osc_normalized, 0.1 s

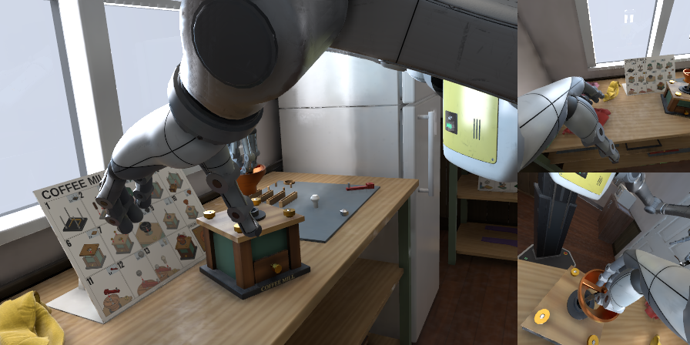R 550 -157 256, 0 -1 -100, -56 83 0, 11, tips 16 36 133, 26 61 135, 5 65 135, -12 47 60. L 582 419 342, -9 -50 -86, -94 33 -10, 104, tips 9 10 133, 25 -112 135, 6 -113 135, -11 -113 131. Base. Camera 514 845 473, 0 -97 -23, -100 2 -8

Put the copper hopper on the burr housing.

[-0.004, -0.001, -0.002, 0.015, -0.001, -0.028, 1.00, 0.000, 0.000, 0.000, 0.000, 0.000, 0.000, 0.000, 0.000, 0.000, 0.000, 0.000, 0.000, 0.000, 0.000, 0.000, 0.000, 0.000, 0.000, -1.00, 0.000, 0.000, 0.000, 0.000, 0.000, 0.000, 0.000, 0.000, 0.000, 0.000, 0.000, 0.000, 0.000, 0.000, 0.000]
